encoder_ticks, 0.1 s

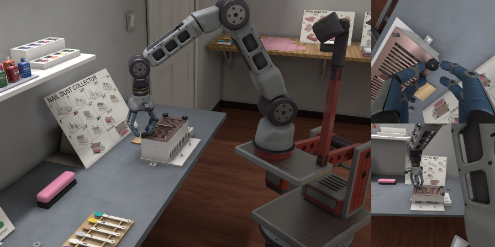R joints 26 24 100 0 56 -12, 801 -237 899, -1 1 -100, 97 -24 -1, 29, tips 18 -22 146, 18 23 147, -18 22 146, -18 -22 147. Torso joints 276. Base. Camera 1489 954 1530, -55 -73 -40, -80 60 0
2345,2319,3190,2049,2688,1909,29,18,-22,146,18,23,147,-18,22,146,-18,-22,147,276,0,0,2048

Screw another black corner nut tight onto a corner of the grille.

2340,2330,3171,2050,2695,1560,29,18,-22,147,18,23,146,-18,21,146,-18,-22,146,276,0,0,2048
